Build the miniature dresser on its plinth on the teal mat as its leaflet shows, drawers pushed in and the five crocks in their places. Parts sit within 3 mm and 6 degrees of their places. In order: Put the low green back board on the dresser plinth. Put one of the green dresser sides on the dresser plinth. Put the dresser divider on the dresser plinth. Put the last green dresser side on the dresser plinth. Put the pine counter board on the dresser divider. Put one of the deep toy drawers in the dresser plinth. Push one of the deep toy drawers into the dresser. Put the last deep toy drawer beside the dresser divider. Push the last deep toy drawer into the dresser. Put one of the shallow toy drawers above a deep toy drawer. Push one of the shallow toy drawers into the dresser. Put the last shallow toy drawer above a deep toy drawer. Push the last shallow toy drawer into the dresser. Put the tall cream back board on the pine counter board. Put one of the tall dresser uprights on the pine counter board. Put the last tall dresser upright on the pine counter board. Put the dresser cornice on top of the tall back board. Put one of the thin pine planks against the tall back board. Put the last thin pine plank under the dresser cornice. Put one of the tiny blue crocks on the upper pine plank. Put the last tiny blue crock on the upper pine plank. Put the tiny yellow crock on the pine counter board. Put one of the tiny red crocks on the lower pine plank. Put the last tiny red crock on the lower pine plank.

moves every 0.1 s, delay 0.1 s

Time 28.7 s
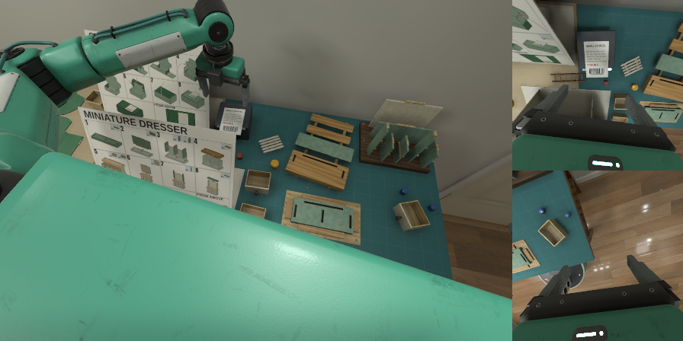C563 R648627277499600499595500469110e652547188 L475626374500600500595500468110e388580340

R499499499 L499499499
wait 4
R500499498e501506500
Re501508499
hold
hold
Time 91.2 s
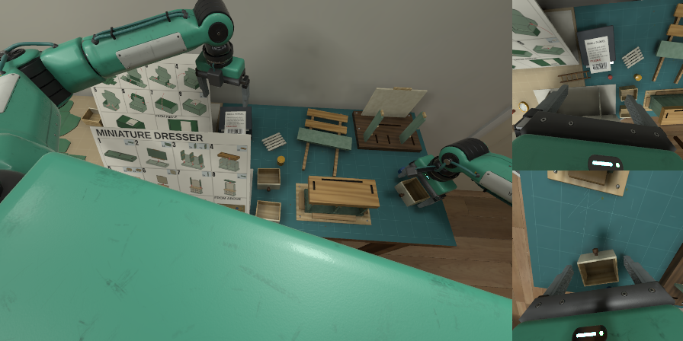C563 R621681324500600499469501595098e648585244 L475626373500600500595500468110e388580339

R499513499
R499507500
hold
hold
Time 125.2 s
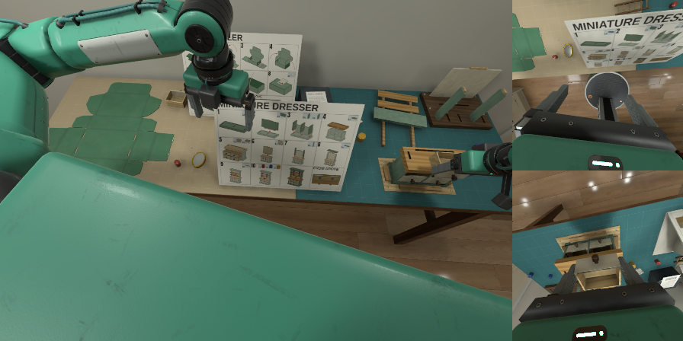C563 R634644324502595531400500507076e656566219 L478605337500600500595500468110e387569342

R527512496
R514509497
R504503499
hold
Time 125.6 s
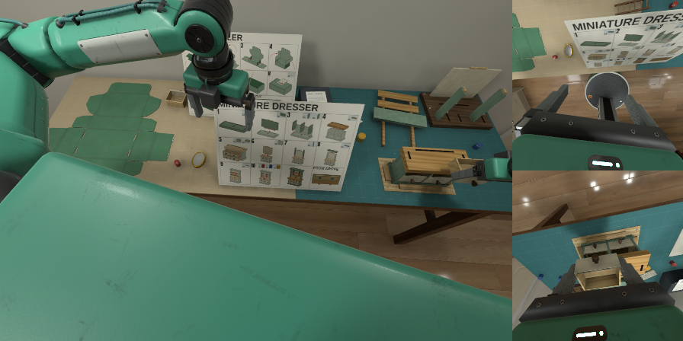C563 R645648322502595531400500506076e656566218 L478605337500600500595500468110e387569342

hold
R499499499
hold
R498500498
R494504493
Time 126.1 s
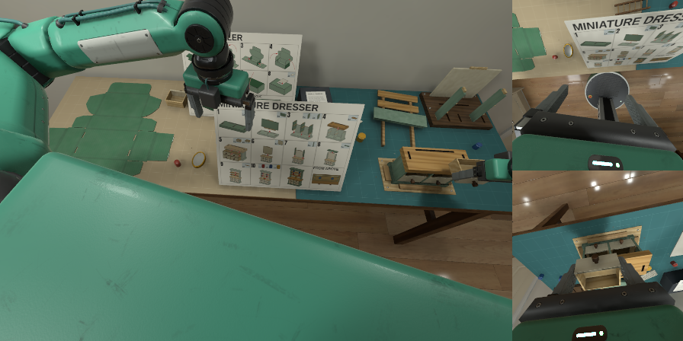C563 R644648322502595531400500506076e656566218 L478605337500600500595500468110e387569342

R488510486
R480518481
R474525480
R468530488
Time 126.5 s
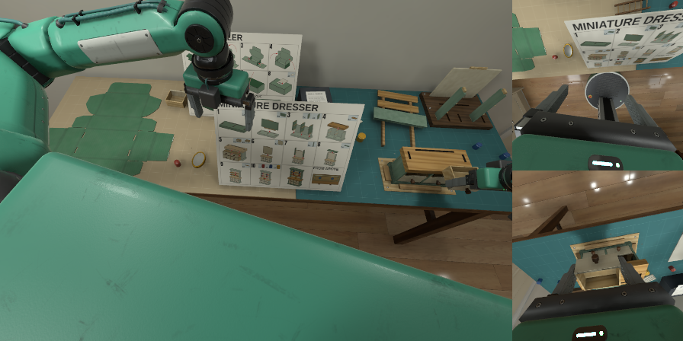C563 R638655316502595531400500506076e656567215 L478605337500600500595500468110e387569342

R467531497
R474526505
R483518509
R491509512e498507519
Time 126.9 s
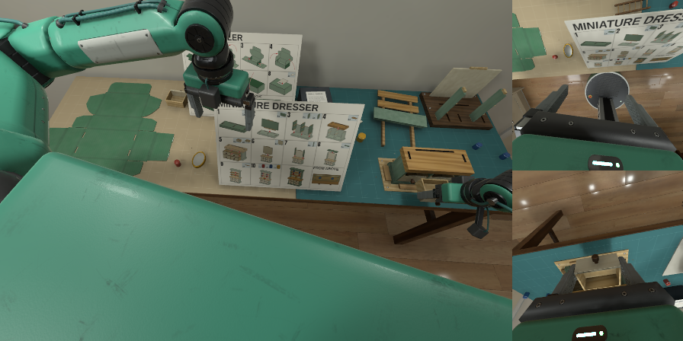C563 R626667316502595530400500506076e655574221 L478605337500600500595500468110e387569342

R496504513
R498500508
R499499502501500499500
hold
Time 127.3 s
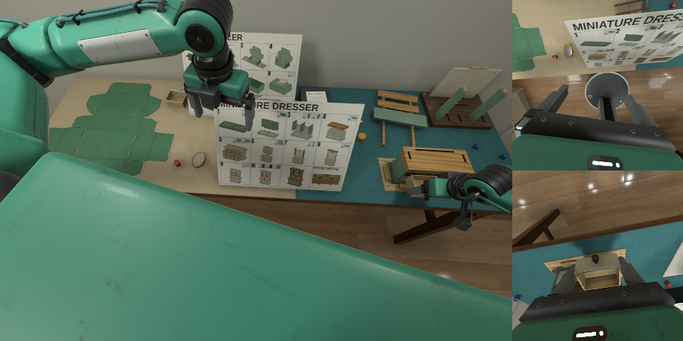C563 R625669320502595531400500506076e654575225 L478605337500600500595500468110e387569342

hold
hold
R500499501
hold
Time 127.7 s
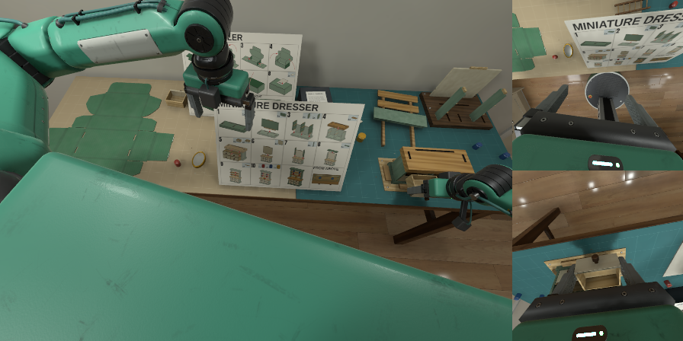C563 R625669320502595531400500506076e654575226 L478605337500600500595500468110e387569342

R500498502
R500498504
R499499504
R499499504
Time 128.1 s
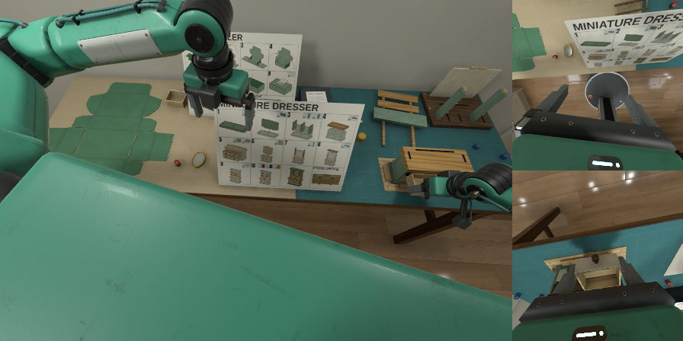C563 R625669322502595531400501506076e654576227 L478605337500600500595500468110e387569342

R499499504
R499499504
R500499504
R500499503
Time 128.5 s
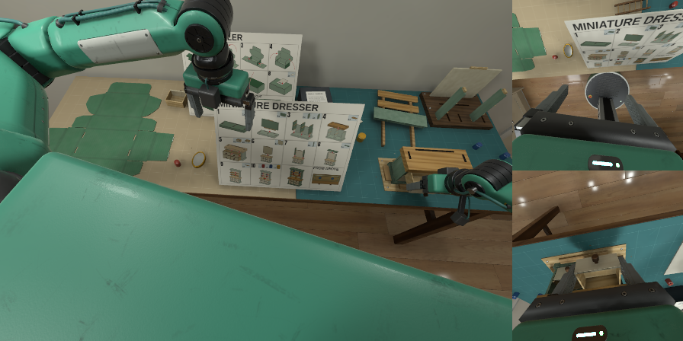C563 R625669324502595531400500506076e654576228 L478605337500600500595500468110e387569342

hold
R499498500
hold
hold
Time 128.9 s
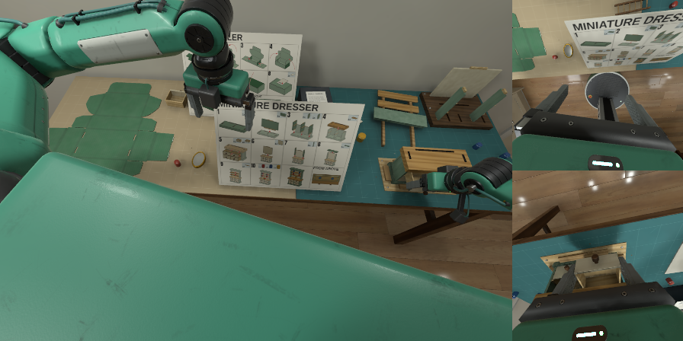C563 R625669325502595531400500506076e654576229 L478605337500600500595500468110e387569342

hold
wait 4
R499499506
R499499512
R500498515
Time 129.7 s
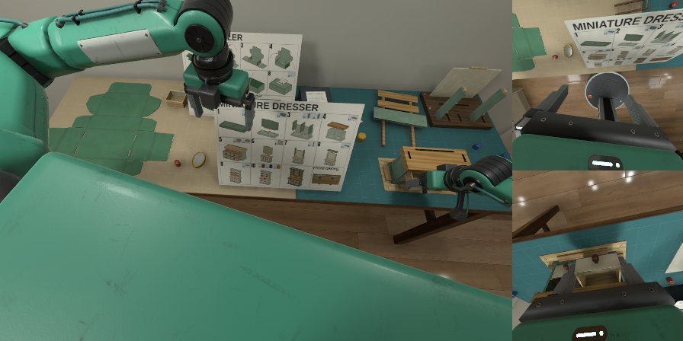C563 R625669328502595531400500506076e653577231 L478605337500600500595500468110e387569342

R501498513
R500498507
R499498502
hold
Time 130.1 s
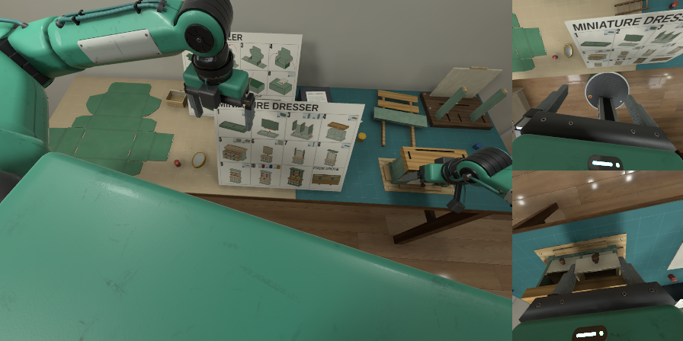C563 R625669331502595531400500506076e652578234 L478605337500600500595500468110e387569342

hold
R500498499501500500514
hold
hold
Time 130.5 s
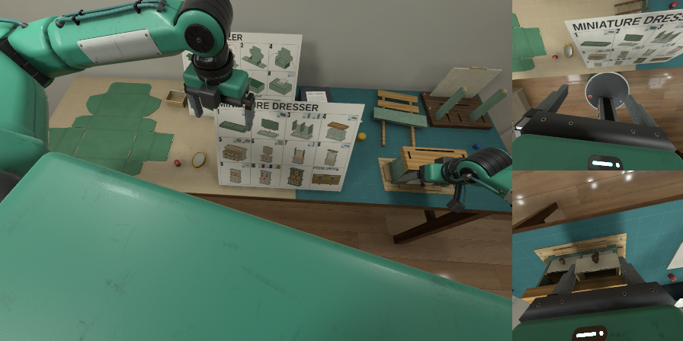C563 R625669331502595532400500506090e653578234 L478605337500600500595500468110e387569342

R499499499
R499500498
R498499489498500500500
R496498479497500500500
R494498475498500500500
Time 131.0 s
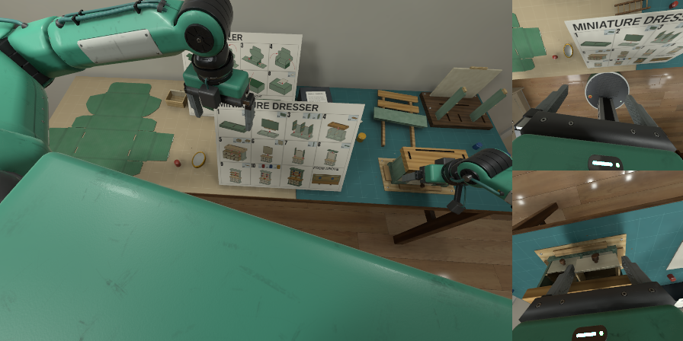C563 R625669328502595530400500506090e653577231 L478605337500600500595500468110e387569342

R490499477498500500500
R482499485
R475499495
R476499503
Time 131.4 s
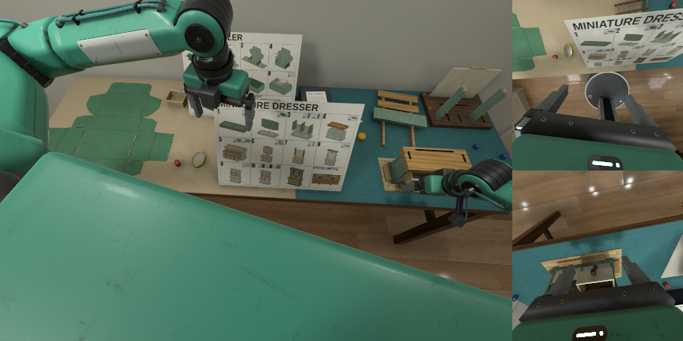C563 R619669321502596528400500506090e653577229 L478605337500600500595500468110e387569342

R482500507e497504515
R489499509
R496499511
R499499512
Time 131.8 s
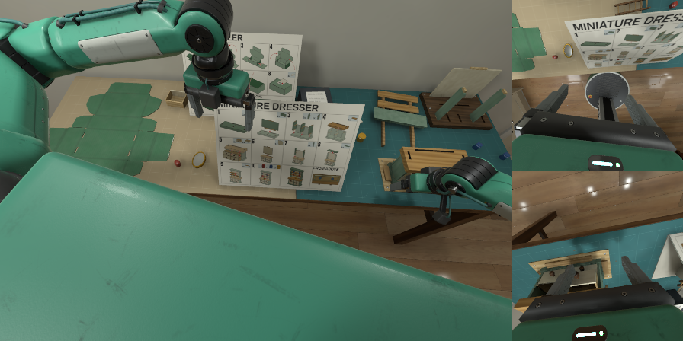C563 R613669324502596528400500506090e652579234 L478605337500600500595500468110e387569342

R500499512
R500499511
R500499510
R500498506
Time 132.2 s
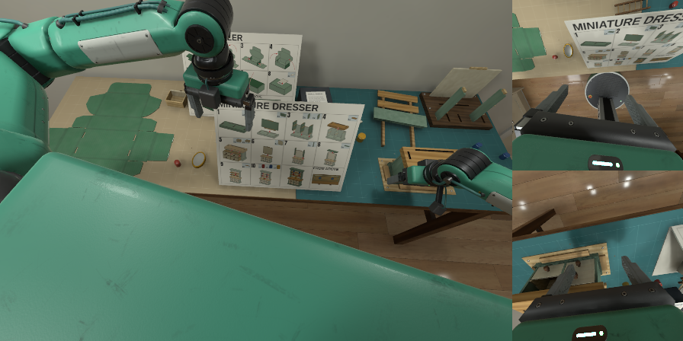C563 R613669329502596528400500506090e651580238 L478605337500600500595500468110e387569342

hold
hold
R499499499
R499499498
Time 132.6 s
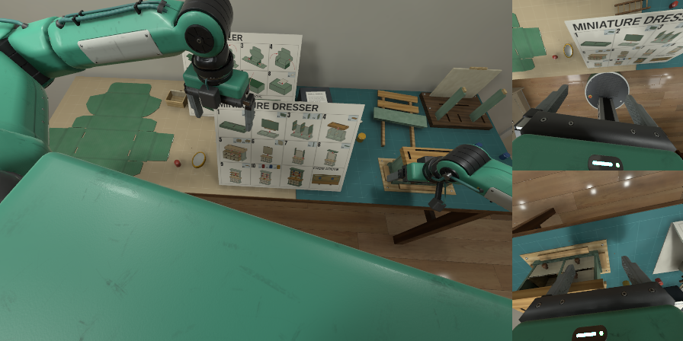C563 R613669330502596528400500506090e651580238 L478605337500600500595500468110e387569342

R499495490
R500490480500498500500
R501489473499490500500
R503491471497480500500
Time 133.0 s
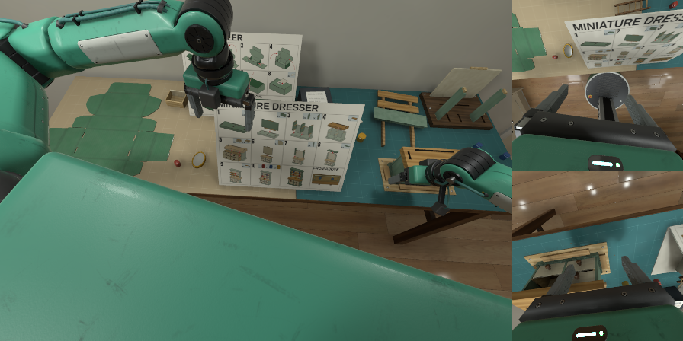C563 R613666325501596528400501503090e653577231 L478605337500600500595500468110e387569342

R505492470495471499500
R506493468495464499500
R506493469495462498500
R506494470495462497500
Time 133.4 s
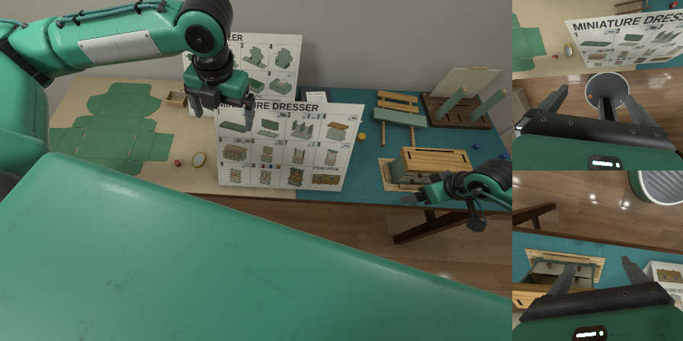C563 R616663310491598518413501451090e655571222 L478605337500600500595500468110e387569342

R506494471495462496500e502489490
R507494472496462496500e502488490
R507494472496461496500
R508494472497461495500
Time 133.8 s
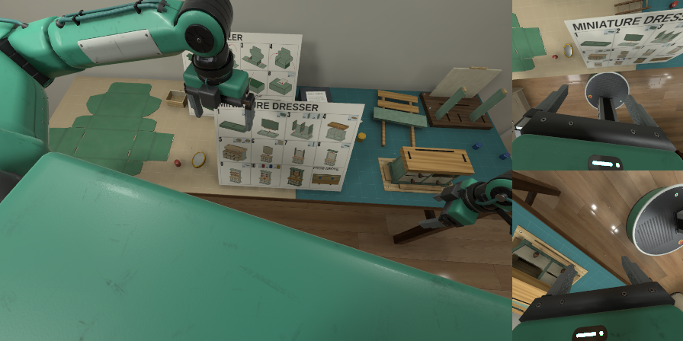C563 R619661299489599507448501415090e656566216 L478605337500600500595500468110e387569342

R508494472498462495500
R508493471499463494500
R509493470500464494500
R508493471500467495500
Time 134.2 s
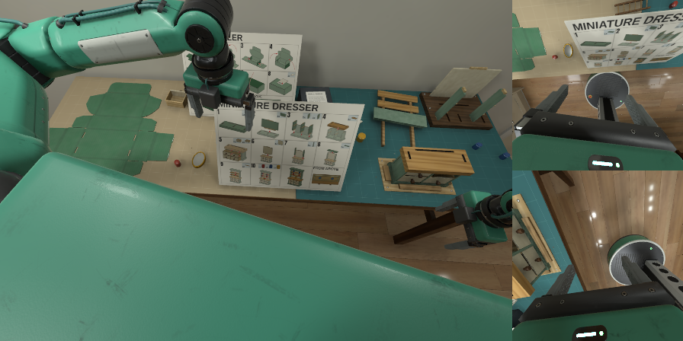C563 R623658287495600501504501400090e656562206 L478605337500600500595500468110e387569342

R507494476500475496500
R505496482500484498500
R502498490500492499500
hold
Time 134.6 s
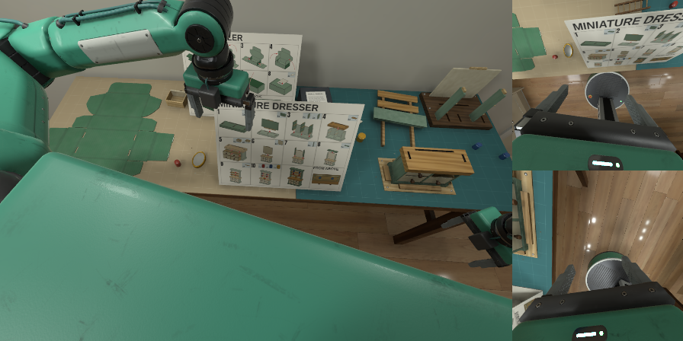C563 R626656277500600500537501407090e655559199 L478605337500600500595500468110e387569342

hold
hold
B504505500
B512513500
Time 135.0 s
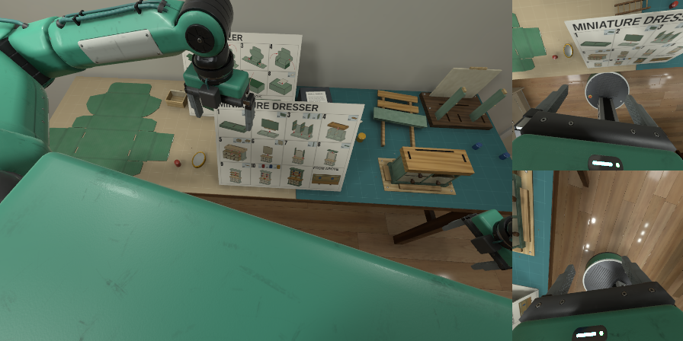C563 R626656277500600500537500407090e654559200 L478605337500600500595500468110e386569343

B520521499
B528528499
B534535500
B539541500
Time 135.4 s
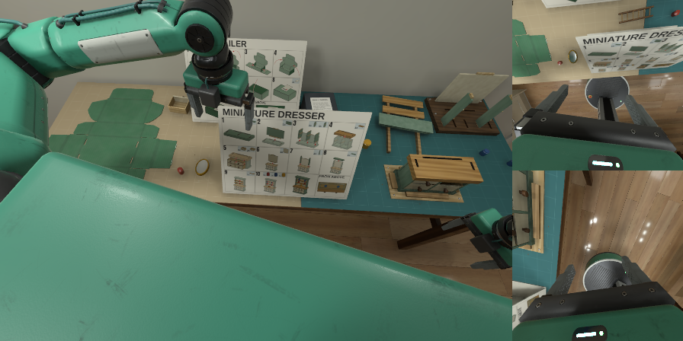C562 R626656278500600501537501407090e653559203 L478605338500600500595500468110e385570345

B542544499
B543545499
B543546499
B542544499
